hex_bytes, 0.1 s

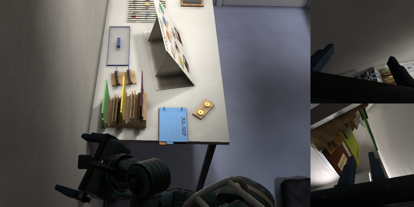R -166 1237 723, 0 -1 100, -98 -18 0, 27. L -160 680 340, -75 52 40, 37 -17 91, 110. Base. Camera 1331, 1 81 59, 100 -1 0

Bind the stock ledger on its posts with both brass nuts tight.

82B8818C48147FA760C1F800800800800800800000800800800
